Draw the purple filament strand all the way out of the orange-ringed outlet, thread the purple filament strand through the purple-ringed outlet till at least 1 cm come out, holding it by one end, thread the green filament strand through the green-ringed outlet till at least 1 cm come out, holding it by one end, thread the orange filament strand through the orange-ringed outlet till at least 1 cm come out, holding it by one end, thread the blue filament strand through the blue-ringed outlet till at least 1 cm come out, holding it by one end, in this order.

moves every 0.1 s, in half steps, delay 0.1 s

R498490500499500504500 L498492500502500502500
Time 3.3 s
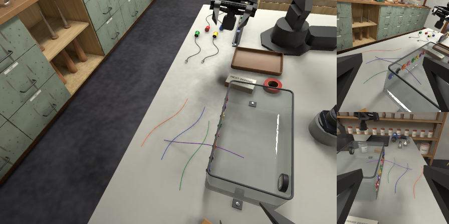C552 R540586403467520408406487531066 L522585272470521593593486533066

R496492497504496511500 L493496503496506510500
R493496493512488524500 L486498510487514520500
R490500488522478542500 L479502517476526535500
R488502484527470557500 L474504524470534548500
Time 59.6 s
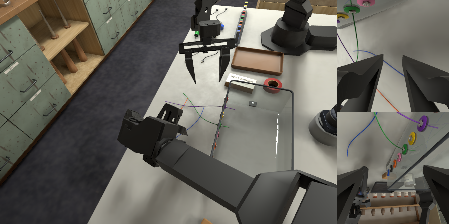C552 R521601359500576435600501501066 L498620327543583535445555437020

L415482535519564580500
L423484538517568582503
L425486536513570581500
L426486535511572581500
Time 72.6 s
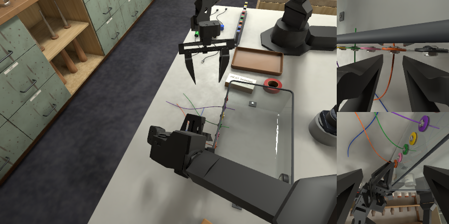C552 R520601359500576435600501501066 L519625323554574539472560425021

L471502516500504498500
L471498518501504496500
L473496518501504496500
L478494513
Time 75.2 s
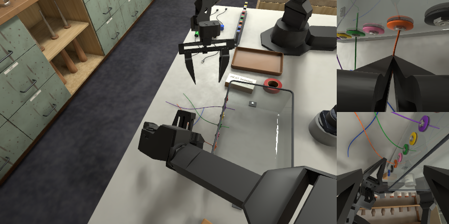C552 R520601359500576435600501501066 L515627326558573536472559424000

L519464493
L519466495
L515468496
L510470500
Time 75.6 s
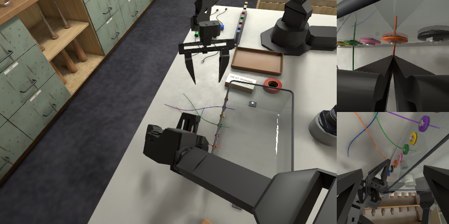C552 R520601359500576435600501501066 L518626324558573536472560425000

hold
hold
hold
L499474506505500505516
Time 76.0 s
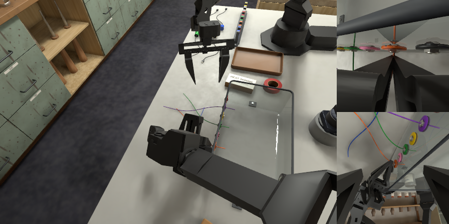C552 R520601359500576435600501501066 L519626323558573537473560425000

hold
hold
hold
hold
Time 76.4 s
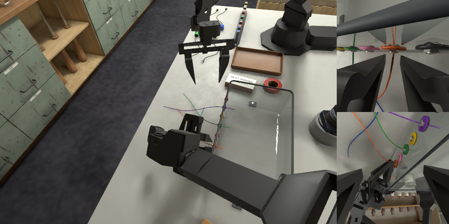C552 R520601359500576435600501501066 L519626323558573537473560425016

hold
L495472507
L475464506505504507500
L446456505505508509503
L414450508509524520500
L395456507511540532503
L402466504513560547500
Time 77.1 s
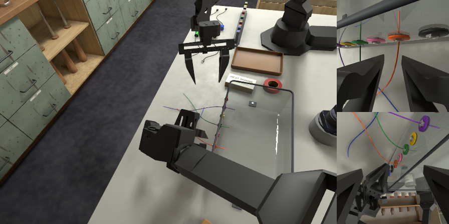C552 R520601359500576435600501501066 L512622324557575534464560428021

L418474503511574555504
L435484500509584558500
L445488499506586560503
L447492502505588559500
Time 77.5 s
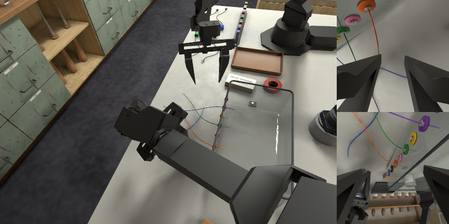C552 R520601359500576435600501501066 L500620323547586520429550450025

L445488503503586559500
L443476503501584559500
L443466503499580559500
L451476500494574550500
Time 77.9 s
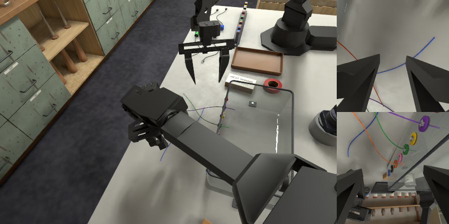C552 R520601359500576435600501501066 L491621322521598502402521500028

L462490498493564541503
L476518498491548531500
L487542496493534521500
L494534499496520513500
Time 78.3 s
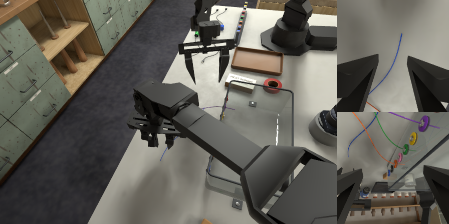C552 R520601359500576435600501501066 L486625321500600492406503534031

hold
L498506502
L498496502500502502500
hold
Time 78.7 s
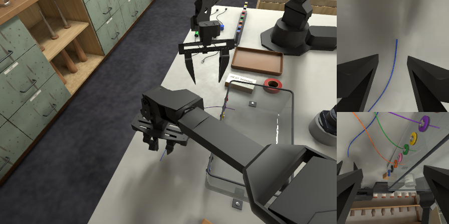C552 R520601359500576435600501501066 L486629321496599490408500539031

hold
L499490504
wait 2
L493496515504504503485
L490504523505508505481
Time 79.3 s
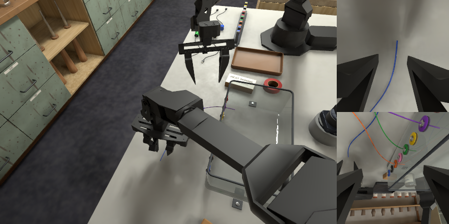C552 R520601359500576435600501501066 L486629321497599490408501539031

L492518523505508505500
L497526516504508503500
L500526510504504503500
L501522504
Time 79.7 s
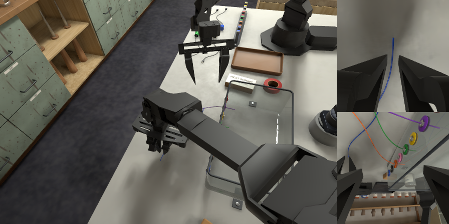C552 R520601359500576435600501501066 L485634323496599491410500543012

L501512504502500502500
hold
hold
L499492506504500503500
L499484506504500503497
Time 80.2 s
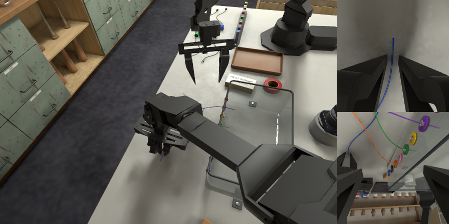C552 R520601359500576435600501501066 L485636323495599491410500543012

hold
L499482506
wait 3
L499482508505500505497
hold
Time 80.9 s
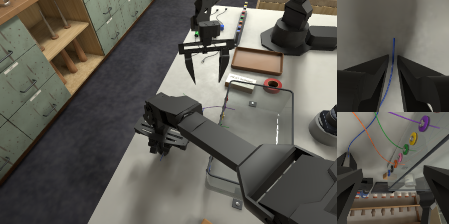C552 R520601359500576435600501501066 L485636323496599491410500543009

hold
hold
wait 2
R485468504496500501500 L494450511508494503500
R474452508 L494422511512486500500
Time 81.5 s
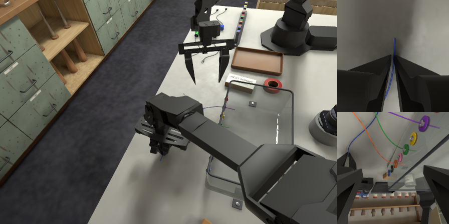C552 R520601359500576435600501501066 L486636322495599491410500543003

R466438513494502499500 L495422507511472494497
R461434516 L494430501510458485500
R464436512 L491440494511444480500
R470442509 L493446491510434473500
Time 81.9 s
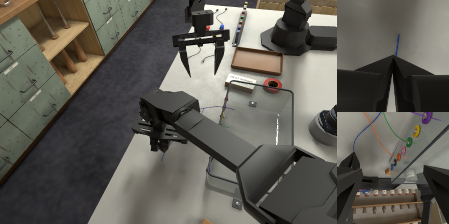C552 R515594361501575434600499500066 L487629322505600493403507524000

R479456505498500502500 L494454489509426467500
R488468502 L500458488508420461500
L506454487507420459500
L513448484507420457500
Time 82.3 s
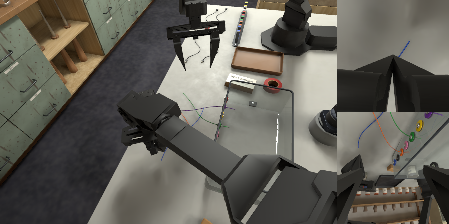C552 R513591362501575434600499500066 L487625320524597501404524486000

L521454483505420454500
L528462480506422452500
L538468476503426454500
L547472475503430458500
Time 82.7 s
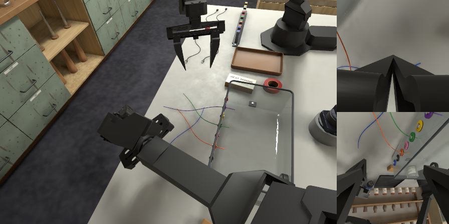C552 R513590362501575434600499500066 L492624316548586518434549443000

L553478476502436464500
L554482478501446470500
L552480482502458478500
L547480485502470486500
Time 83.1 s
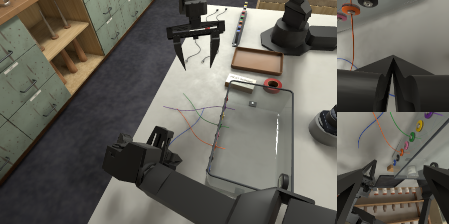C552 R513590362501575434600499500066 L501625311557576532467557425000

L538476490
L529474495506492501500
L518472499
L512472502507500505500
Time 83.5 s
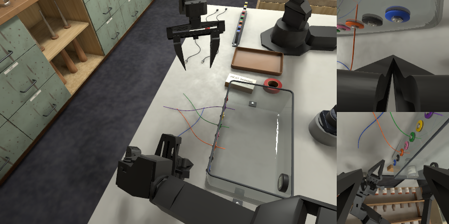C552 R513590362501575434600499500066 L506626309558573536475558422000

hold
hold
hold
hold
L497474506505500507516
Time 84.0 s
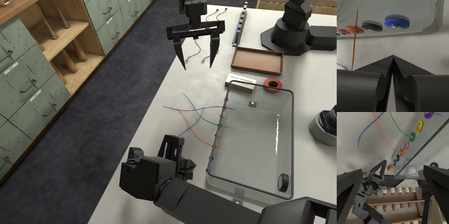C552 R513590362501575434600499501066 L507626308558573536475558423000

hold
hold
hold
hold
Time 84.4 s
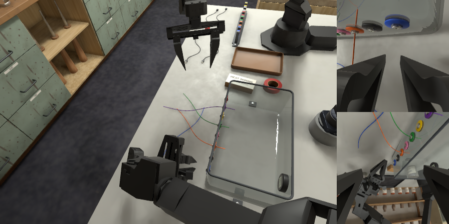C552 R513590362501575434600499501066 L507626308558573537475558422016

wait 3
L483470503505502505500
L458464499503506507500
L429458501504518513503
L408460507504534525500
L410468516506552537505
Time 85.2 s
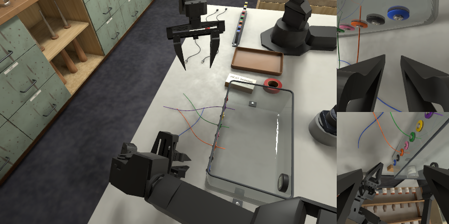C552 R513590362501575434600499501066 L502622309557575534469558424019

L429474527508570550500
L450484534509582556503
L467490541507588558500
L475492543505590558503
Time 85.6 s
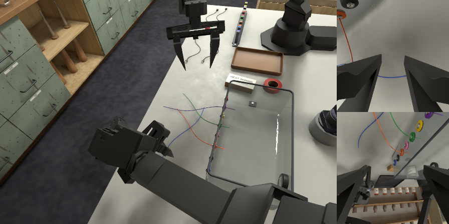C552 R513590362501575434600499501066 L490621312544589515425545451025

L475490541503590555500
L473480540503588555500
L472464538501586557500
L474466534500580553500
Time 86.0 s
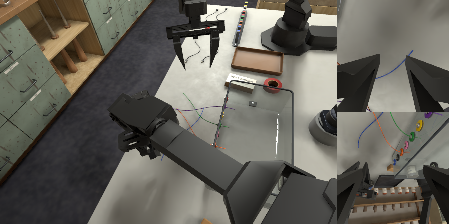C552 R513590362501575434600499501066 L487621317521598499402521497028

L481478529499572546500
L486500524496560536503
L490532513496544526500
L493540507495528515500
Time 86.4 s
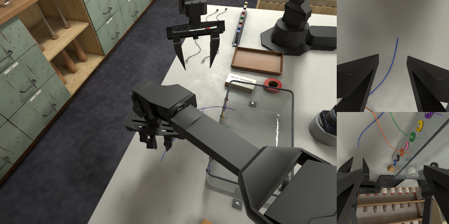C552 R513590362501575434600499501066 L485624321502600491405504530030

L495530503
hold
L498500502
L497494504502502502500
